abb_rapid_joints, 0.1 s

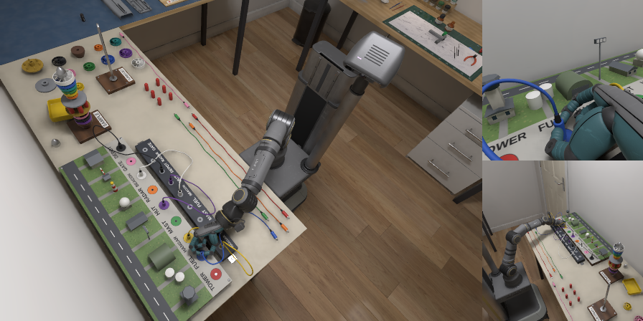R joints -27 22 -1 81 -51 28 126, 643 225 43, 57 55 -61, 70 -72 1, 2, tips 16 29 90, 17 48 91, 5 38 53. Torso joints 231. Base. Camera 805 411 987, -43 -33 -84, -75 65 13
MoveAbsJ [-26.6,22.1,-1.1,80.6,-51.4,28.1,125.8], vmax, fine, tool0;
g_MoveTo 1.8;
Set_thumb [15.9,28.6,90.1];
Set_index [17.0,48.4,91.5];
Set_middle [5.3,37.6,53.0];
Set_torso [230.8];
Set_base [0.0,0.0,0.0];

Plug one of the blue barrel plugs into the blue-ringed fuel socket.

MoveAbsJ [-27.1,22.1,-1.4,81.3,-52.1,27.9,126.7], vmax, fine, tool0;
g_MoveTo 0.0;
Set_thumb [16.9,43.6,82.1];
Set_index [19.0,34.4,83.5];
Set_middle [5.3,37.4,53.6];
